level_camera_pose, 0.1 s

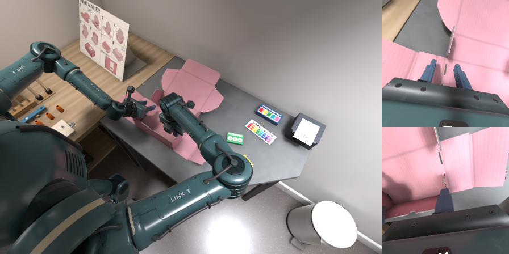R -63 689 366, 1 100 0, 81 0 -59, 0. L -209 734 550, 43 65 62, 83 -1 -56, 44. Base. Camera 1594, 0 87 50, 100 0 0
R484672342501600500581500441000 L448683387543565562583499444044 B500500500

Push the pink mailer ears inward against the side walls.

R484673341500600500581500441000 L447686387543564564583500444044
